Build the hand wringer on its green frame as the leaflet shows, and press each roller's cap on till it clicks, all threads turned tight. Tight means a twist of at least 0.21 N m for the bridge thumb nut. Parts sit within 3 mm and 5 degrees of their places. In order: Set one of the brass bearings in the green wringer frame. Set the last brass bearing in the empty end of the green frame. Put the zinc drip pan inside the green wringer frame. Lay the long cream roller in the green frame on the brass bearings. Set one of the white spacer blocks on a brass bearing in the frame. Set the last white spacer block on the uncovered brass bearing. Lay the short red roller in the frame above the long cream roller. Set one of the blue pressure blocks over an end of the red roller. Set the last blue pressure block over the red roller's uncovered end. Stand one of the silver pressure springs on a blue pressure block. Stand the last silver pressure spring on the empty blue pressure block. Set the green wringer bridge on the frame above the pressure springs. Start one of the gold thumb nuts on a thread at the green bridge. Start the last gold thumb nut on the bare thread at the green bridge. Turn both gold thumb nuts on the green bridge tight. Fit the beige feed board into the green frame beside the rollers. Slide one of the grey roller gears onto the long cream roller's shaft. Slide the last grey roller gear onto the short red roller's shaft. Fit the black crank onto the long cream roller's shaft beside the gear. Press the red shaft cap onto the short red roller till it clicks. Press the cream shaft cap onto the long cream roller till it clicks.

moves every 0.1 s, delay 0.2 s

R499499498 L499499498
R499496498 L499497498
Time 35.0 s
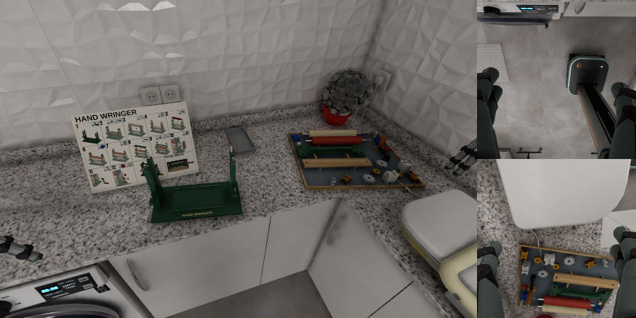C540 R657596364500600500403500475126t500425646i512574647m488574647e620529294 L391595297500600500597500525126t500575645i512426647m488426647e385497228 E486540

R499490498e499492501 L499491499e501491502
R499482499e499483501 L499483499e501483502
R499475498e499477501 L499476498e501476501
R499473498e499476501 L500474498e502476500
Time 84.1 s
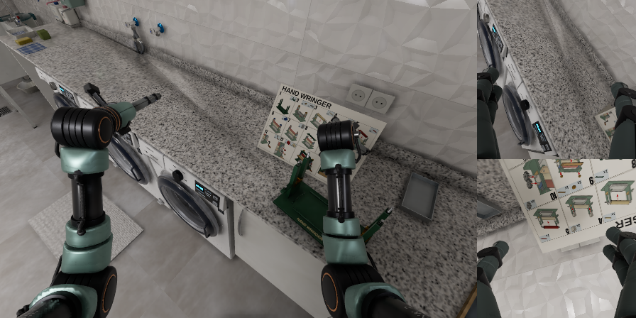C548 R588620383554557562438478575114t500433645i512565647m488565647e555623276 L429593380493549587587460529126t500575645i512426647m488426647e426622275 E500549

B508463500
B506472500
B504485500
hold
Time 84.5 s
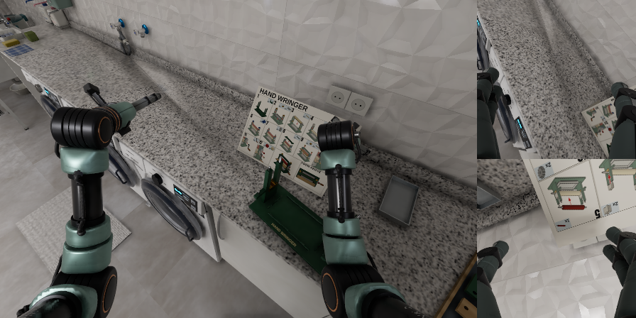C548 R588620383554557562438478575114t500433645i512565647m488565647e555623276 L428593380493549587587460529126t500575645i512426647m488426647e425622275 E500549

hold
hold
hold
hold
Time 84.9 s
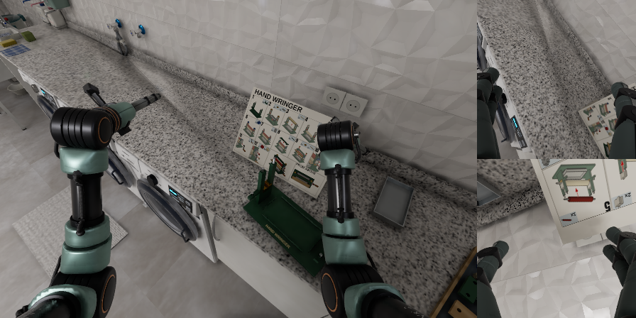C548 R588620383555557562438478575114t500433645i512565647m488565647e556623276 L429593380493549587587460529126t500575645i512426647m488426647e427622275 E500549

hold
hold
hold
hold
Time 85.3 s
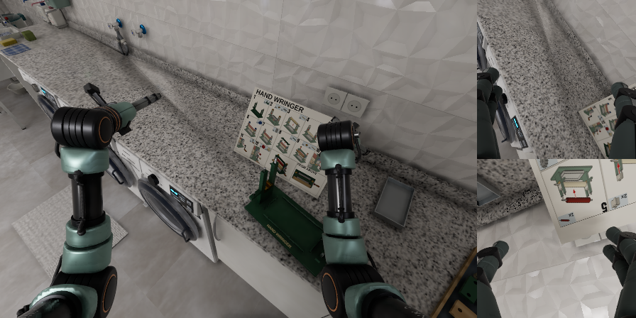C548 R588620383555557562438478575114t500433645i512565647m488565647e556623276 L429593380493549587587460529126t500575645i512426647m488426647e426622275 E500549

R504499493498500501500
R512500487495499503500
R524503478491499505500
R533506472488499507500
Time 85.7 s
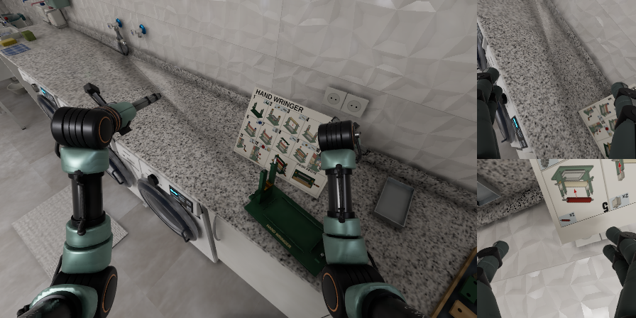C548 R590620382554558561438479576114t500433645i512565647m488565647e560624276 L429593380493549587587460529126t500575645i512426647m488426647e427622275 E500549

R539511471486499507500
R541516475485499506500
R542523483485499506500
R540529491485498505500
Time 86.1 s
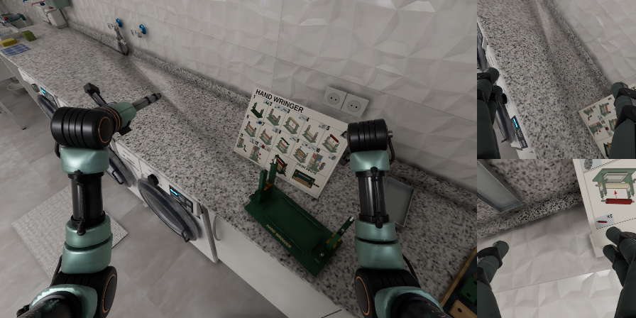C548 R605625370546574548438488578114t500433645i512565646m488565647e581622273 L429593380493549587587460529126t500575645i512426647m488426647e426622275 E500549

R538533496486496505500
R536536497488494506500
R536538496489493507500
R535538494490493507500
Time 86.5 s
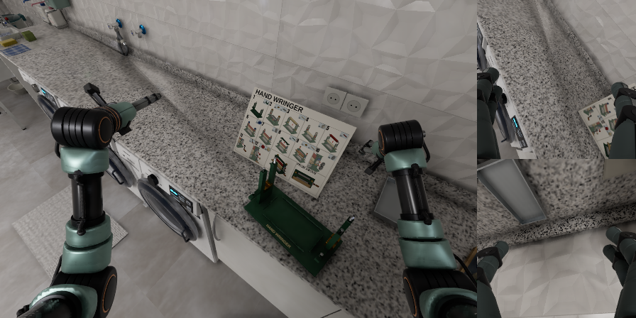C548 R621640368538586534435499576114t500433645i512565646m488565647e597615272 L429593380493549587587460529126t500575645i512426647m488426647e426622275 E500549

R535538492491493507500
R535539491491492507500
R532537489493492507500
R531537487494492506500
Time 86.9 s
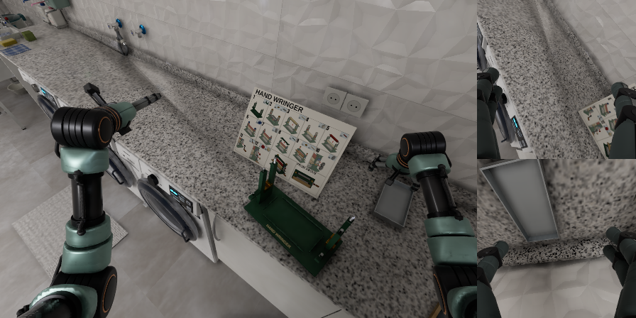C548 R634654365527593526428501570114t500433645i512565646m488565647e604610273 L429593380493549587587460529126t500575645i512426647m488426647e426622275 E500549

R524528489496494505500
R514517492498496503500
R506507495
R501502497500499500500
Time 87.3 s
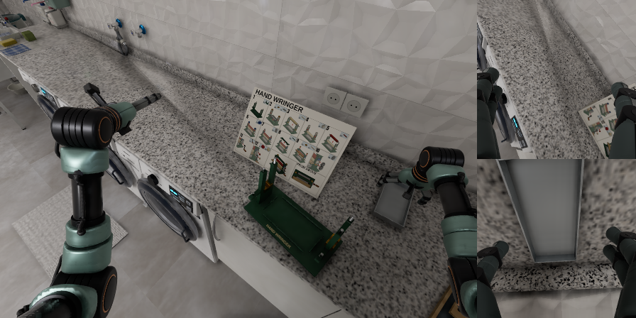C548 R645669361516597520421500562114t500433645i512565646m488565647e607606275 L429593380493549587587460529126t500575645i512426647m488426647e426622275 E500549

hold
hold
hold
hold
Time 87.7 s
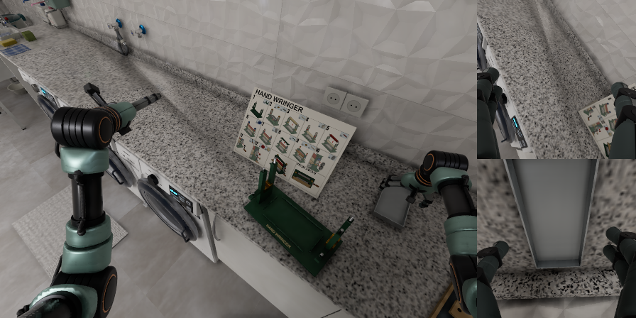C548 R646670361516597520421500561114t500433645i512565646m488565647e607606275 L429593380493549587587460529126t500575645i512426647m488426647e426622275 E500549

R501505500
R503512501
R505519503
R505521504
R504518503
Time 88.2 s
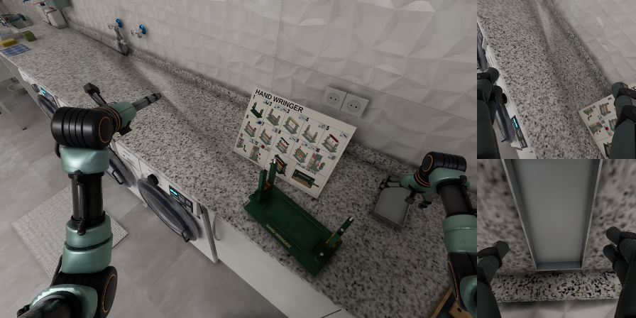C548 R647674361516597520421500561114t500433645i512565646m488565647e606605278 L429593380493549587587460529126t500575645i512426647m488426647e426622275 E500549

R502513501
R501509501
R500507500
R500506500
